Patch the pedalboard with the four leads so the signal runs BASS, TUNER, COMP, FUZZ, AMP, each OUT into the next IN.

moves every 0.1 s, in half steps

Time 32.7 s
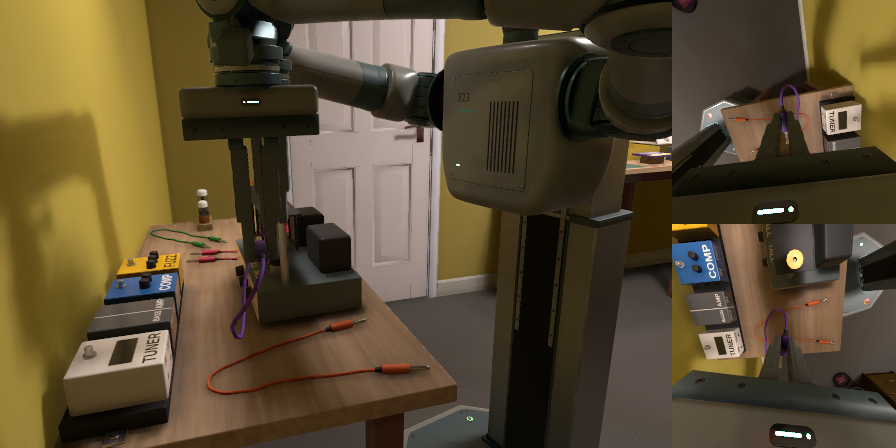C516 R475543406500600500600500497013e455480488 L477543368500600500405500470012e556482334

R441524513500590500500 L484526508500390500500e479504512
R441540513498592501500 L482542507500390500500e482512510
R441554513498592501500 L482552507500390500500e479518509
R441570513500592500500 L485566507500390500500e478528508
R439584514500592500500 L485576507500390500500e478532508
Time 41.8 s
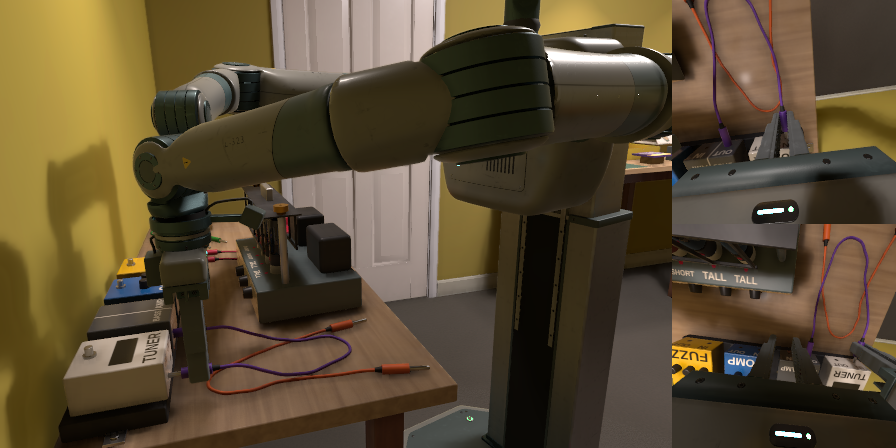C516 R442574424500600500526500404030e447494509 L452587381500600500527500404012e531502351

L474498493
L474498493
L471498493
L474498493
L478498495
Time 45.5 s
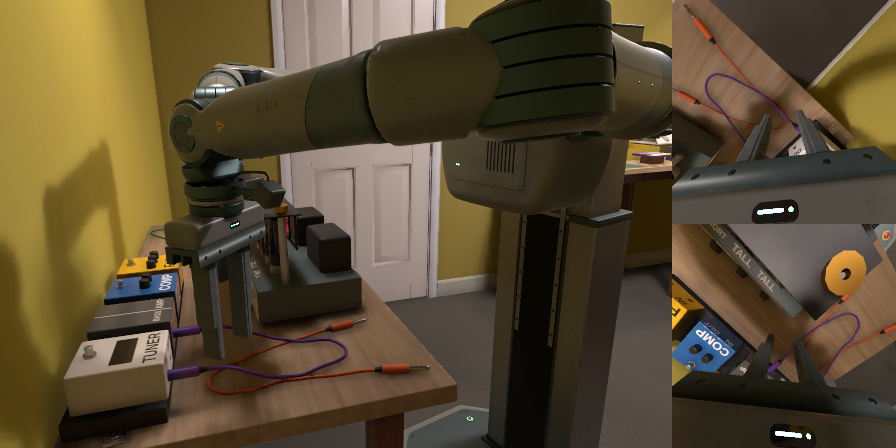C516 R457573423500600499586500449037e447494508 L464577382499600500451500413046e539497343

R571498495500398500500e505500478 L581506513499606498500
R571496495500398500500 L578504513500606497500
R570494497502396499500 L578504513502606499500
R571494498502396499500 L578506513502606499500e538506471
R571496501500396500500 L580506512500606500500e541500471
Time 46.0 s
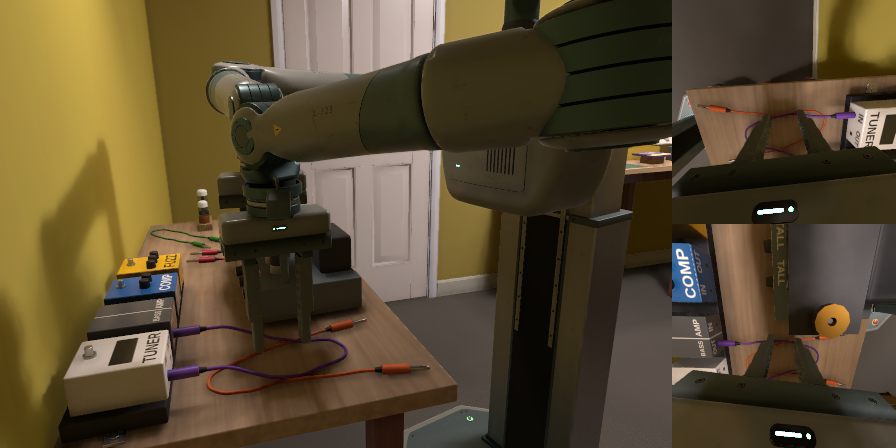C516 R472572422500600500597500522037e448494503 L481579385500600500404500473049e549499335

R569498502500396500500 L580506512500606500500
R568500506500396500500 L580506514500606500500
R566500508500396500500e503506482 L578506513499606498500
R561500511500394500500e503504485 L578506513499606498500
R557502515500394500500e503502487 L578506513499606498500
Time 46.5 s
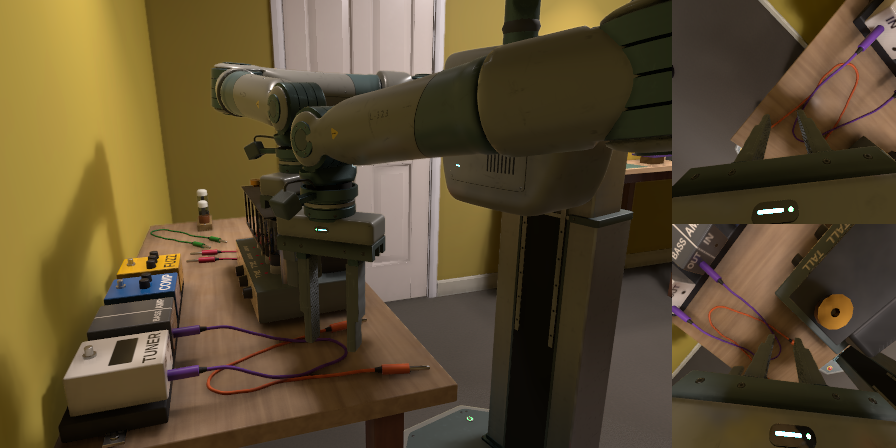C516 R486572423500600500554500584037e449495499 L497580388500600500413500549049e558499330

R551502520502394499500 L577506514502604499500
R546502521502394499500 L575504516502604499500
R542502522502398499500 L571504517502598499500
R536504522499406498500 L565502516500592500500e524500491
R529502520499420498500e498506501 L556502514499576498500e519498492
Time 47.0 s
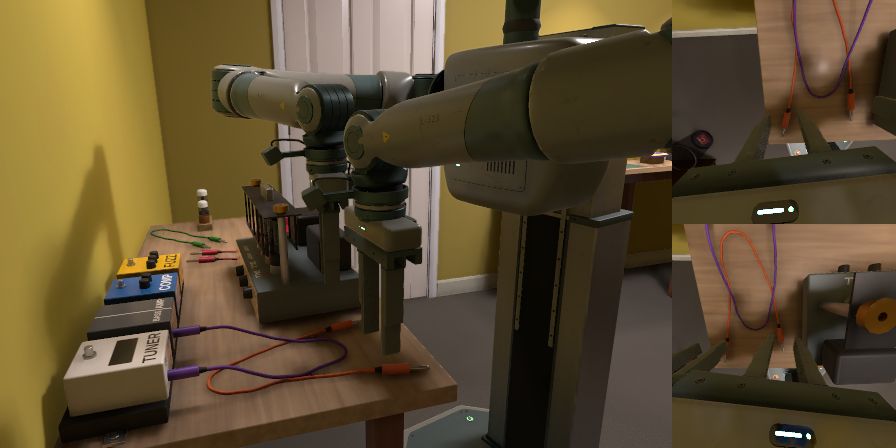C516 R495573427500600500481500598037e449496498 L513582391500600500470499595049e565500326

R523502518500436500500 L546500511499562498500e513496494
R515500511500458500500 L530500509499540498500
R509502508500478500500 L517502504500522500500
hold
L501498502
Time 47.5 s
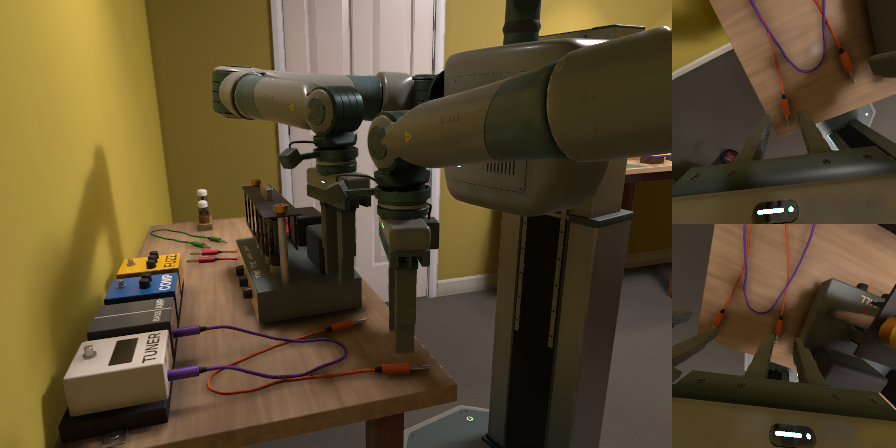C516 R498574430500600500452500588037e449497498 L519582392500600500499500600049e568499325

hold
hold
R501498502
hold
L500498503
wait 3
L494522505500498500477
L488544507500496500500
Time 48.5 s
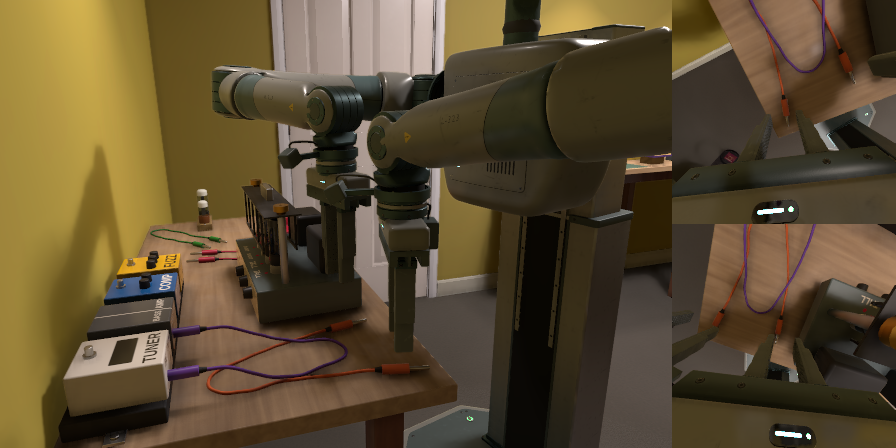C516 R498574430500600500452500588037e449497498 L519583392500600500499500600029e567499325

L486562509
L488562507500496500500
L494550505
L498536504
L501520502
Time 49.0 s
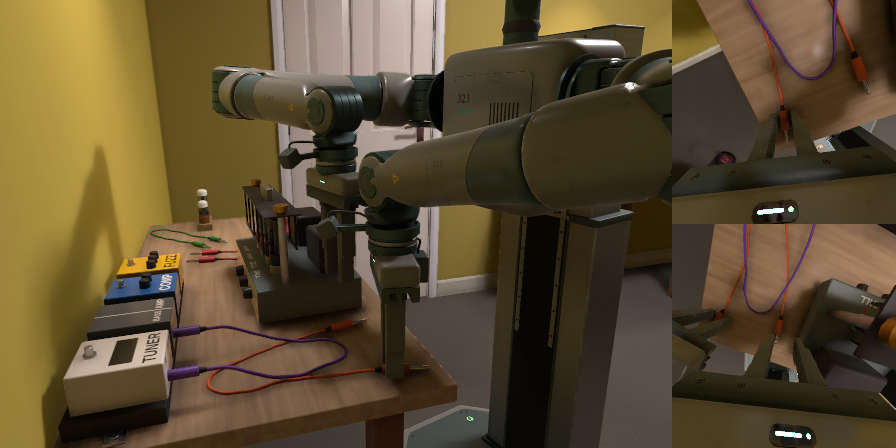C516 R498574430500600500452500588037e449497498 L516595393500600500496500600026e564507326

L501508502
hold
L501498502500500500474
hold
hold
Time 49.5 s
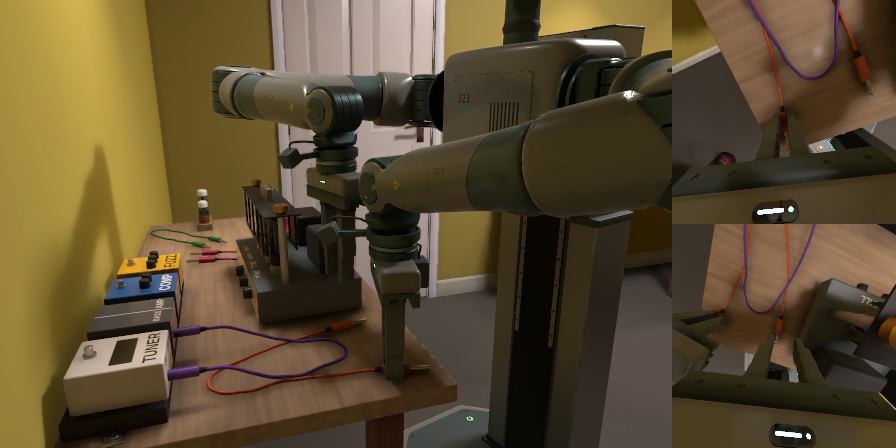C516 R498574430500600500452500588037e449497498 L516596393500600500496500600012e564508326

hold
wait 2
L500480503
R501500502500500500507 L501458502
R502504499 L497430497498502501500
R501510494500500500513 L495414488500506500500
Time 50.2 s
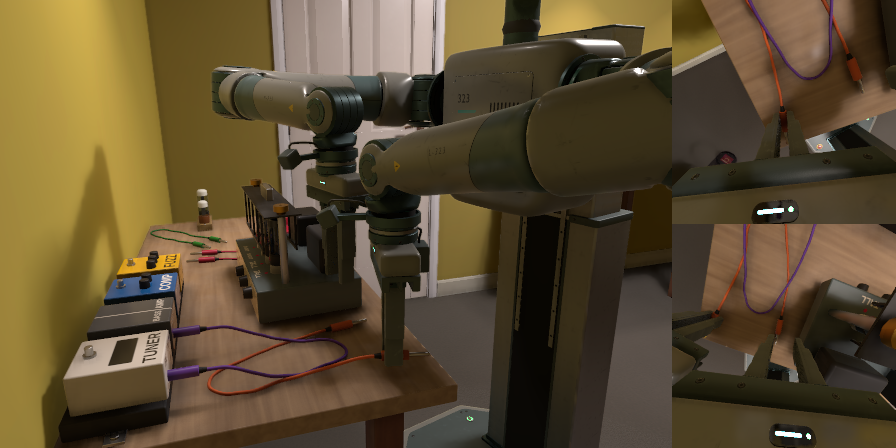C516 R498574429500600500452500588037e449497498 L516589393500600500497500600012e565505326

R500524487 L486410477500510500500e518440493
R499536483 L479414471500514500500
R502540483 L475426474499514498500
R503538487500498500500 L476442481499512498500
R501522494 L484462490500508500500
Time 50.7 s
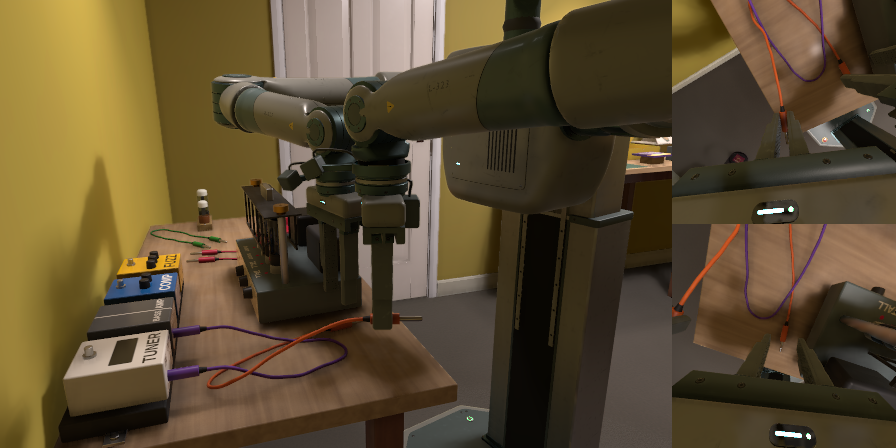C516 R498581426500600501451500587050e450501495 L511573387500600500506500600012e568494325

R500510500
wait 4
R501498502
hold
hold
R500522503498504501477
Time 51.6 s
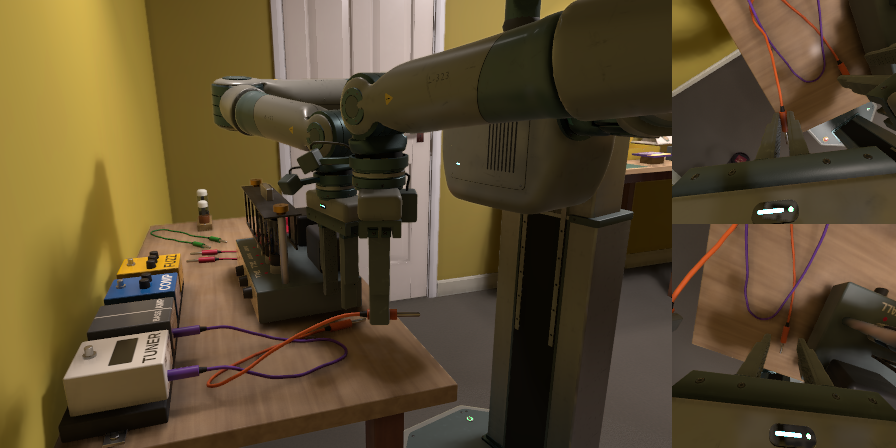C516 R498582426500600500451500587050e450502494 L511572387500600500507500600012e568493325

R497546503498510501500
R497562505498512501500
R497562503500512500500
R500550503
R500536503
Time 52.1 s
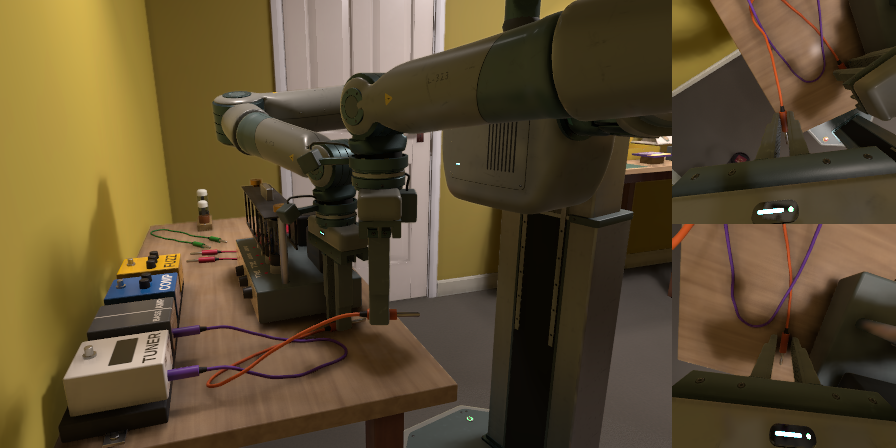C516 R498594426500600500458500591027e450510494 L511572387500600500507500600012e568493325

R500520503498502501500
hold
hold
R501500502500500500473
hold
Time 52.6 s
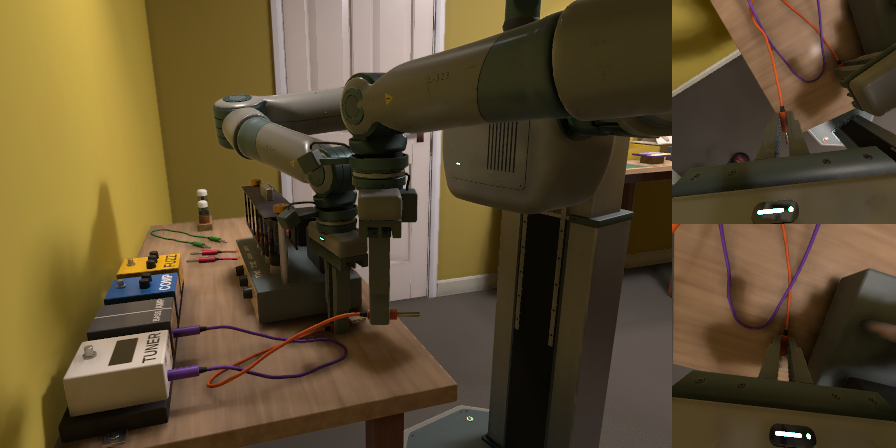C516 R497596426500600500458500591013e450512494 L511572387500600500507500600012e568493325

hold
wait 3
R501474502
R500448500499504498500 L500494503498496501500
R492410496499518498500 L491476502498484501500
R479388494500538500500e496428511 L482454500498464501500e493490504
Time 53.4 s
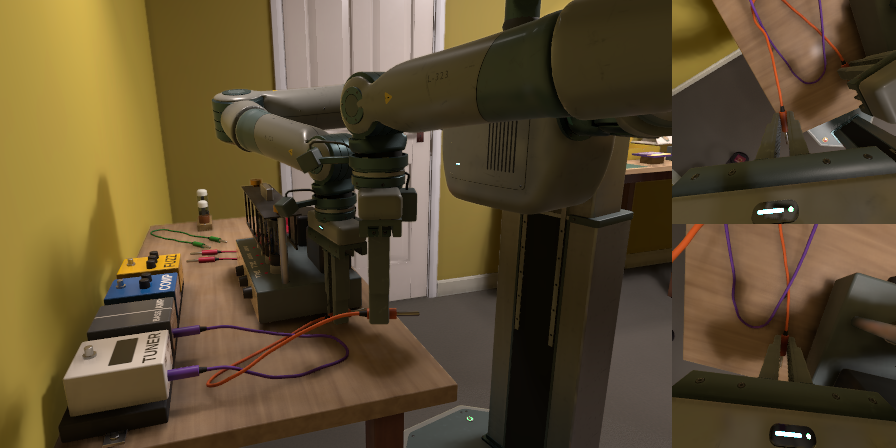C516 R497589426500600500461500592013e450508495 L511571387500600500504500600012e568492325

R462372485500566500500e499416511 L466428500499438498500e483456514
R445368478500588500500e502414512 L455410499499416498500e477440522
R436376473500602500500e503422510 L445402496499402498500e473430527
R430386469500608500500e506430508 L443408498500396500500e473438527
R430402469500610500500e508440501 L442420496500394500500e472448529
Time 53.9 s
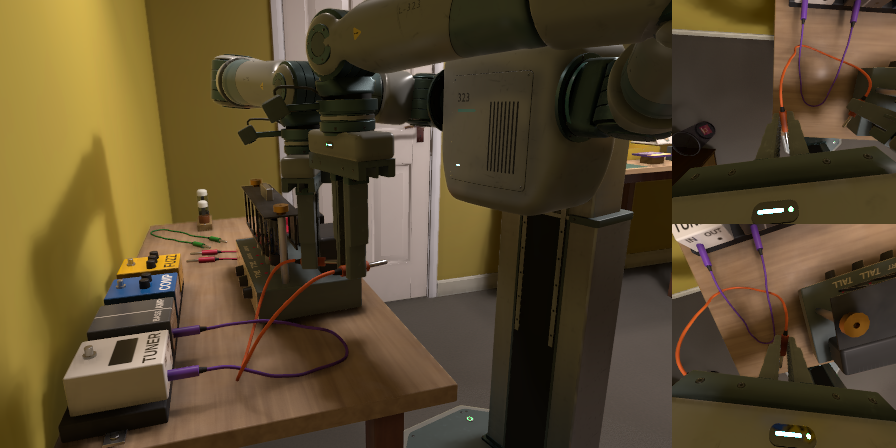C516 R486563421500600500522500598013e450490498 L501554386501600500448501585012e564481329

R429416471500610500500e509448498 L441434497498394501500e470454530
R433434472500610500500e509456495 L442448499498394501500e467460532
R434448477500610503500 L443462500498396501500e466468531
R439466483500610503500 L445476499498396501500e463478531
R443480488500610503500 L445488499500396500500e465484529
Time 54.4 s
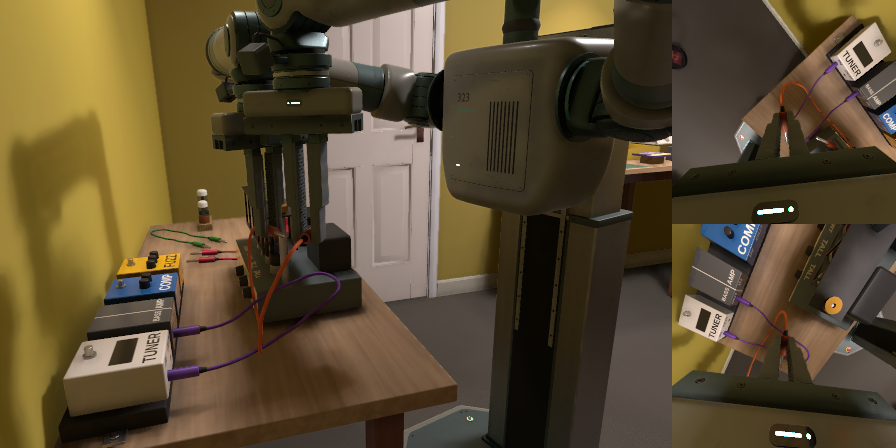C516 R471549414500600500586500551013e452480497 L489543385501600500403501524012e557472335

R446496495500610500500 L443500500500396500500e460490530
R448508499500610500500 L444512502498396501500e460494530
R449520511500610500500 L443524506498394501500e456500531
R451530522501608502500 L444536508498392501500e454506533
R454540538500606503500 L443546513498390501500e451510535
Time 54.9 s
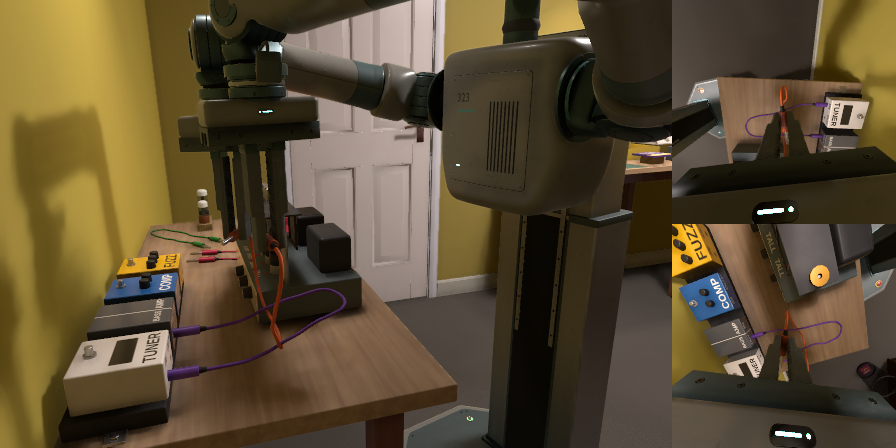C516 R460551414500600500596500473013e452479499 L476546385501600500414501449012e549471342

R454548551498600501500 L443556516498390501500e444520539
R457558564500594500500 L443568522498390501500e442526540
R459564573500590500500 L441580526498390501500e438536544
R456574578500584500500 L439592530501390502500e434542549
R454582580500576500500 L439600533501392502500
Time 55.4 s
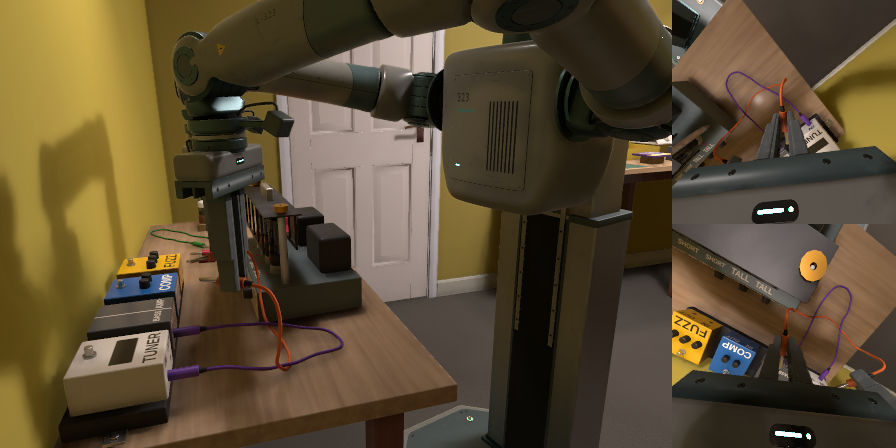C516 R450564427499600500556501417013e448483511 L463562389501600500478500402012e537476350

R458592571500562500500 L448608528500408503500
R468600555500546500500 L459610523498430501500
R481590534500526500500 L477598514498458501500e465558527
R492574515 L492576506e479546515
R500546503 L500546500
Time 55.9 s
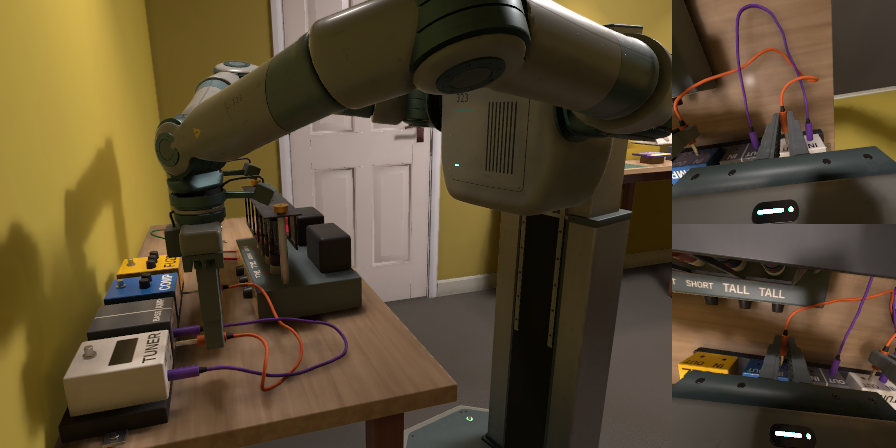C516 R443584438500600500527500404013e445494520 L455584393501600500526500403012e527487358

R503522500 L503522500
L503508500501500502500
R503500500
hold
hold
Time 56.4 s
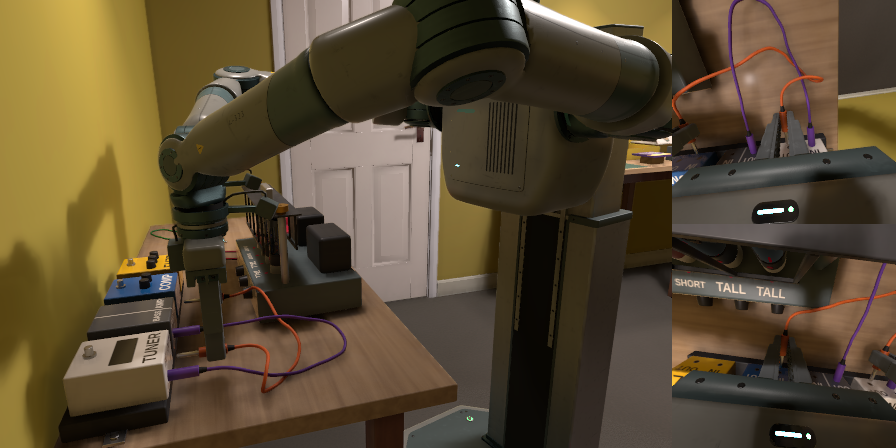C516 R443587438500600500527500404013e445496520 L455587393500600501526501404012e527489357

hold
hold
hold
L504498499
R502498499500502500500
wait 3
R498498501 L499498498
R494498499500498503500 L495498497
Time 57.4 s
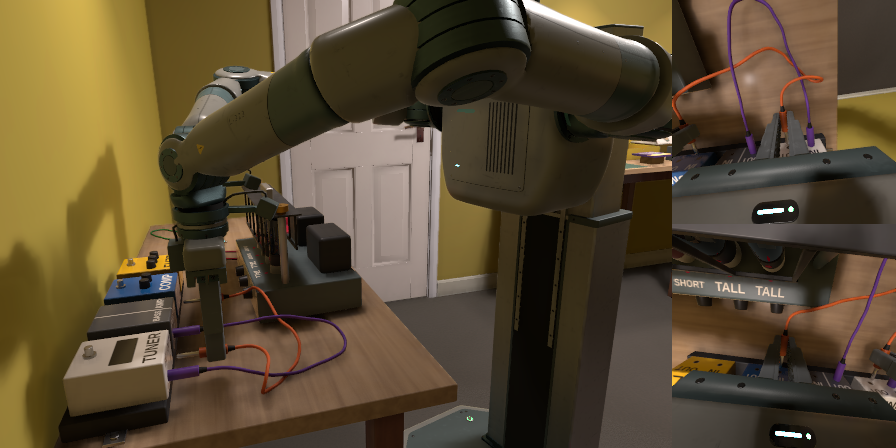C516 R443587438500600500526500403013e445496520 L455587393500600501526501404012e527489357

R490498498 L492498496
R490498498 L492498496
R490498498500500500500 L489498496
R489498496 L489498496
R487498497 L487498497
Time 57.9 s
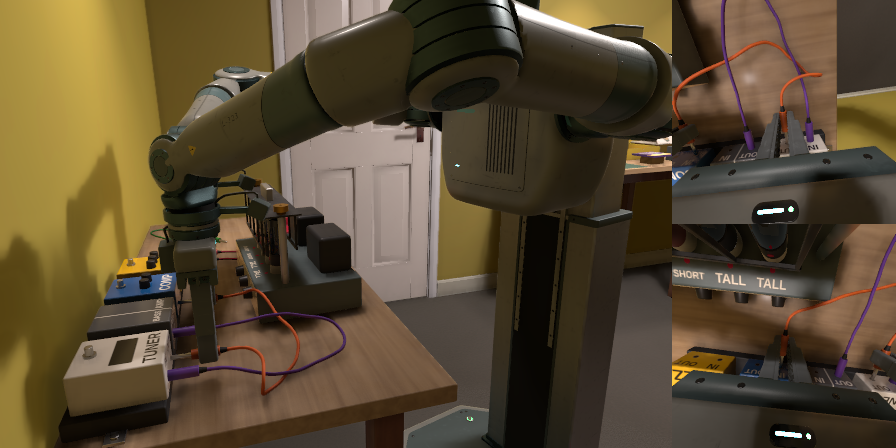C516 R440587437500600500527500404013e445496519 L452587392500600501526501404012e526490358

R487498497 L489498496498500501500
R490498498
hold
hold
hold
R497498500 L493498498
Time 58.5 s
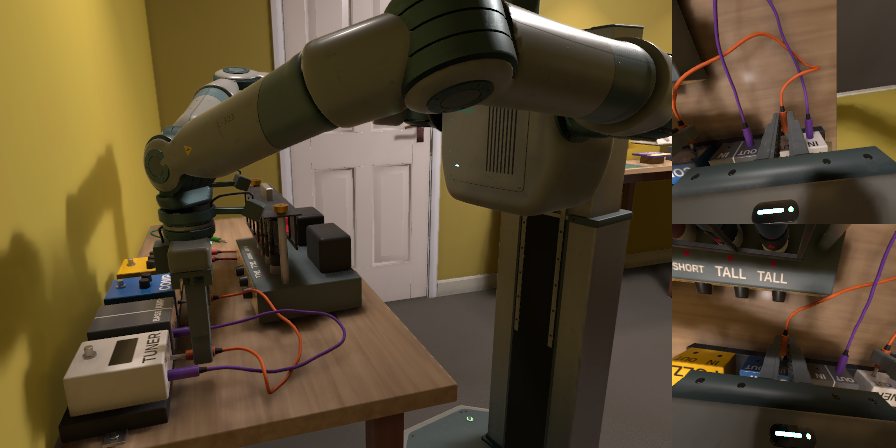C516 R438587437500600500527500404013e445497519 L451587391500600500526500404012e525491359

R493498498 L483498496
R487498497 L476498494
R483498496 L474498493
R481498495e501500489 L474498493
R478498495e501500489 L472498492
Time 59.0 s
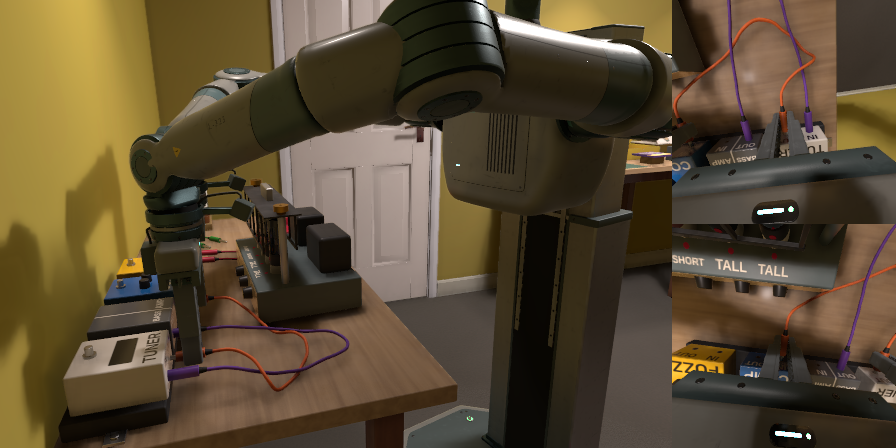C516 R436587436500600500527500404013e445497518 L447587391501600500526500404012e523493362

R474498493e501500486 L474498490
R470498491 L478498492
R472500492 L479498494
R476500494 L481498493
R481500495 L488498495
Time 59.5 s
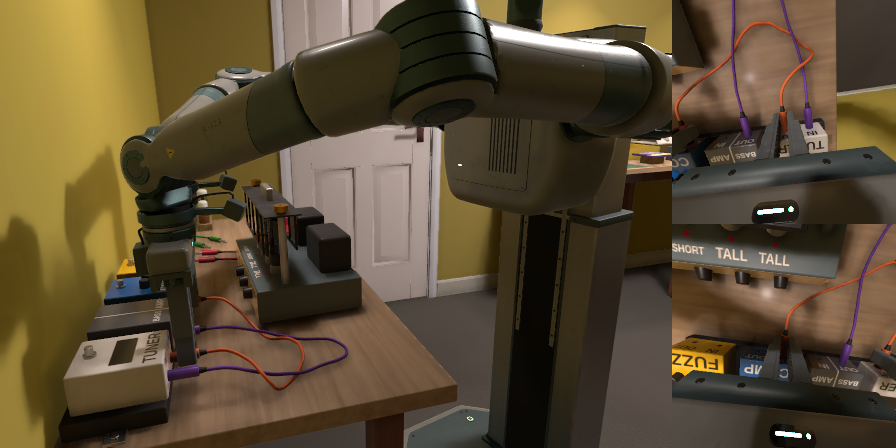C516 R433587435501600501527501404013e446498515 L446587390501600500526500404012e521495364

L497498497
R490500498 L499498498
R497500500
R498500501
hold
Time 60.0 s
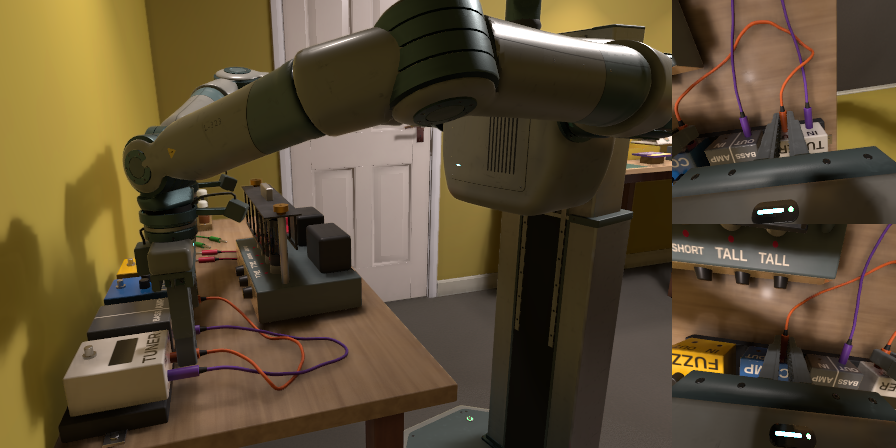C516 R433587435501600501527500404013e446497516 L446587390500600500526500404012e522494363

hold
hold
R501498502500500500500 L503498500500500500500
hold
hold
hold
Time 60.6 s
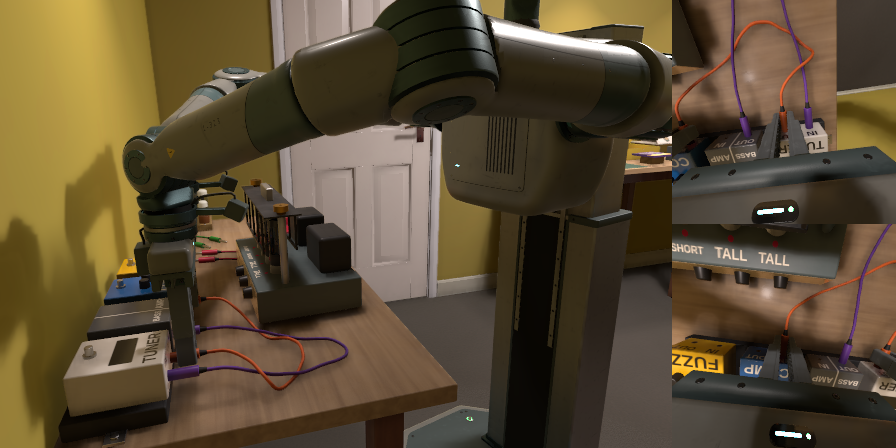C516 R433587435500600500527500404013e445497517 L446587390500600500526500404012e522493362

R503498500
hold
hold
hold
R503498500500500500517 L503498500500500500517
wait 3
R501492502 L503492500
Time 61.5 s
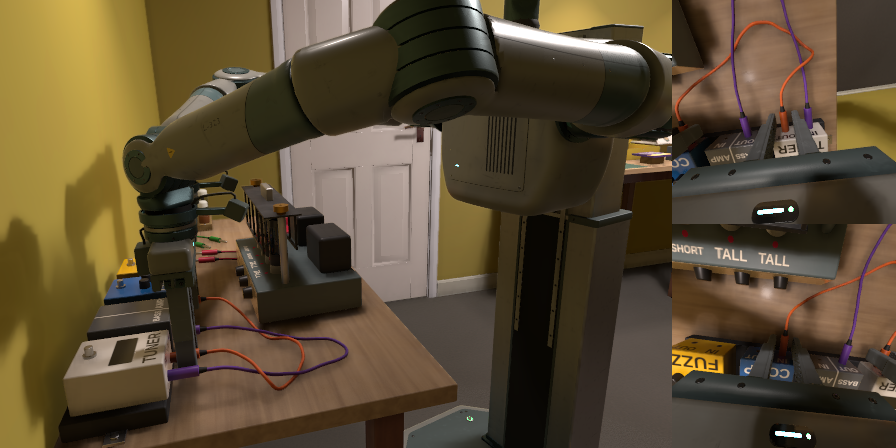C516 R433587435500600500527500404030e446497517 L446587390501600500526500404029e523493362

R500472500500500503500 L500472500
R498450504500498503505 L502452506498498501512
R500436513500492503500 L521442529498490501500
R505436525500486500504 L546450555498484501508e510456497
R505452535500480500500 L567470577500478500500e512454498
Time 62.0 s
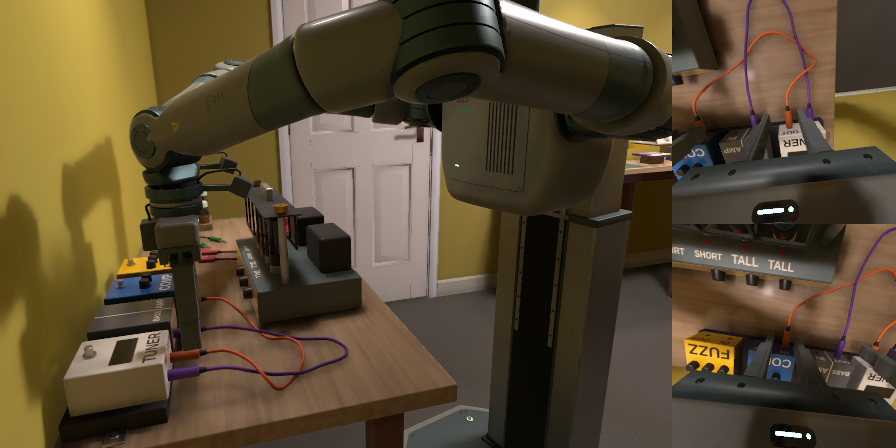C516 R433578437499600500530500405038e446492520 L448579394500600500531500405050e524487362

R506468539500478500500 L574490586500476500500
R507484536500480500500 L566502580502478499500
R505488527502484499500 L552506563502482499500
L532504536
hold
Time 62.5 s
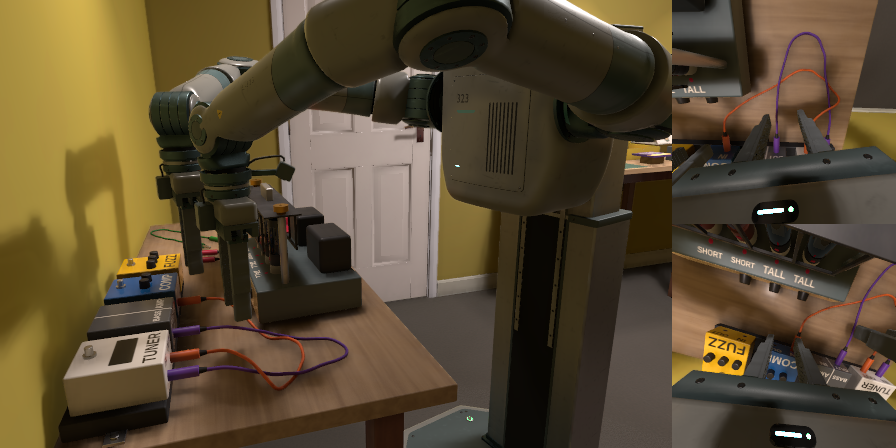C516 R434573444500600500542500409038e446490527 L460578409500600499544499410050e525481362

R504498502500498500500
hold
R503498500 L503498500
hold
B501496496
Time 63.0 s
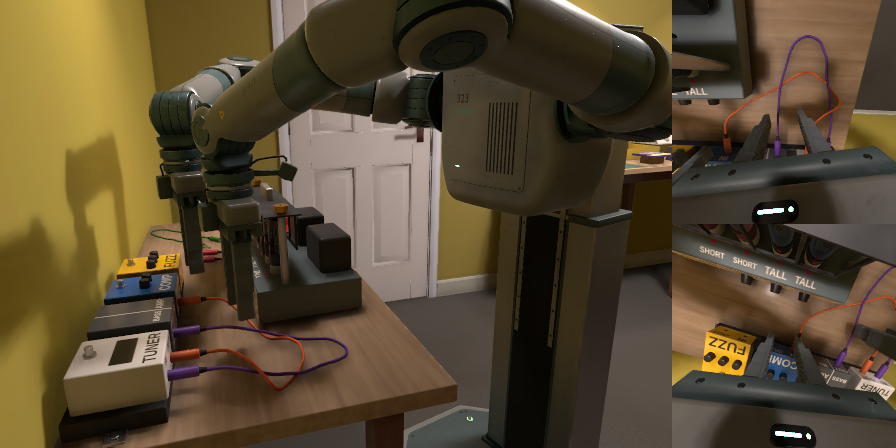C516 R434573444500600500543500410038e446490527 L461578410500600500544500410050e525481362

B504486485
B508472471
B511459458
B513449448
B514443441
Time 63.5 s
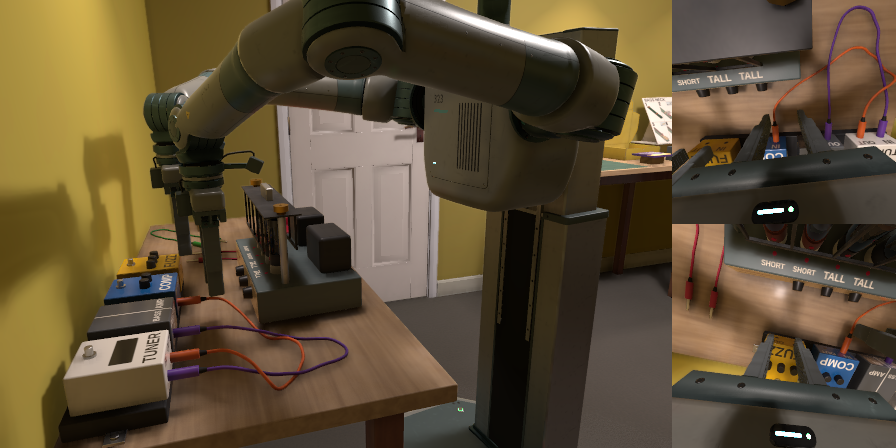C516 R418574476500600501532501405038e440490557 L441579439500600500533500406050e499481384

B514440438
B514441439
B513446444
B511454451
B508465462
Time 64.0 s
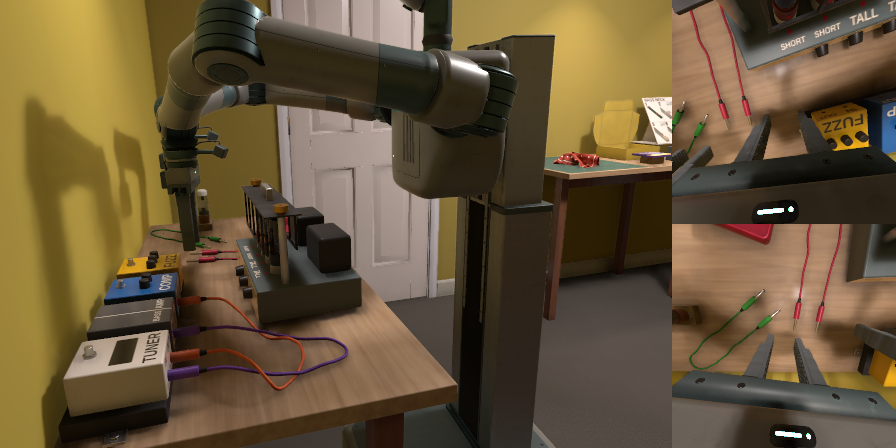C516 R401574538500600500511500401038e440490612 L416579497500600499512499401050e461481430

B505479476
B502492491
hold
hold
hold
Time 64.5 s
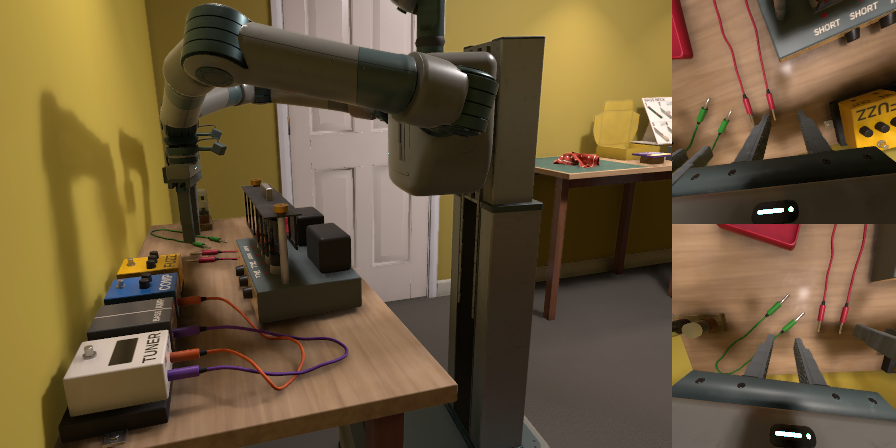C516 R400573548500600500507501400038e442490622 L413578507500600500509500400050e456481439

hold
hold
hold
hold
R504498499 L504500499
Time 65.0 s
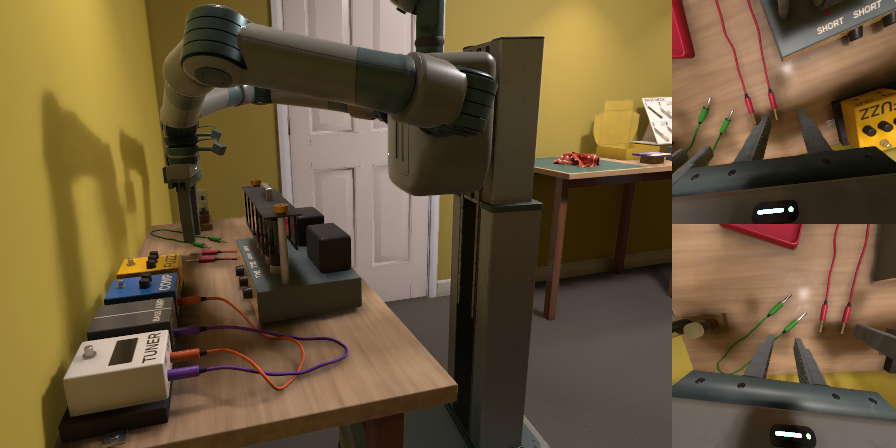C516 R400574550500600500507500400038e442490623 L413578508500600500508500400050e455481440

R505498509500496500500 L515506511500496500500
R508498519500492500500 L526514525500492500500
R510498525500488500500 L534518534500490500500
R510498525500488500500 L534518534501490502500
R508498516 L525512524501492502500
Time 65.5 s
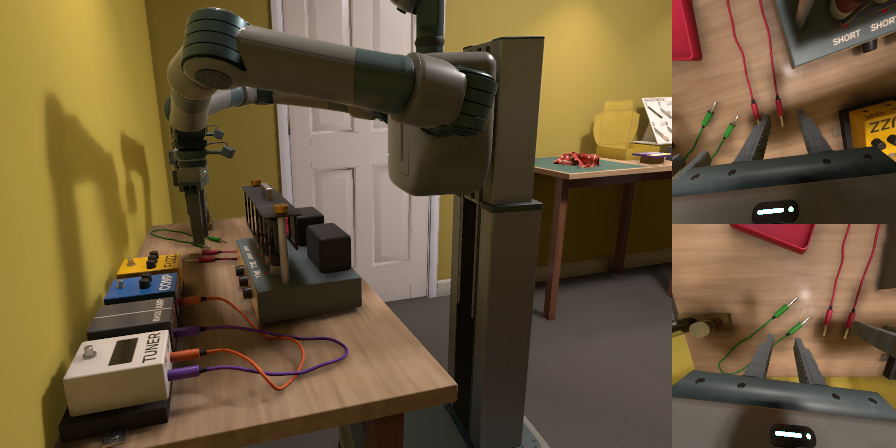C516 R401574554500600500513500401038e443491626 L417581513500600500513500401050e454482443

R505498506500496500500 L515506511
R503498500
hold
hold
hold
L502520499500502500477
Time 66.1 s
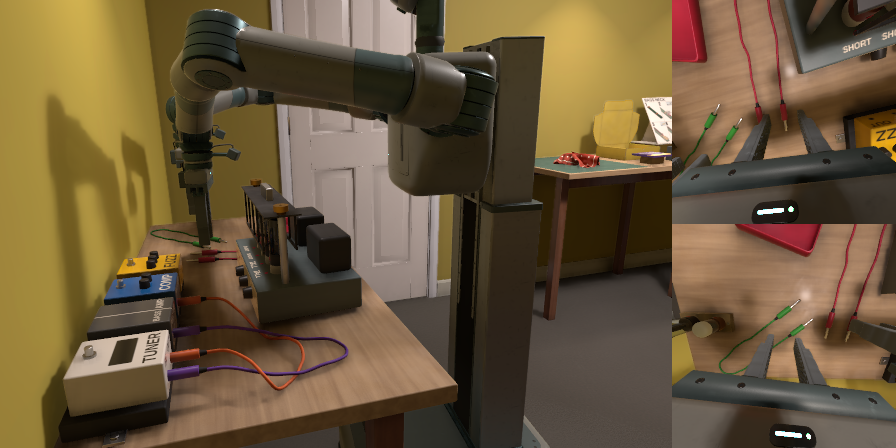C516 R401574555500600500515500401038e444491627 L419582515500600500515500401050e454482444

L502544499
L502562499499504498500e490540513
L501562502500504500500
L501550502
L503536500
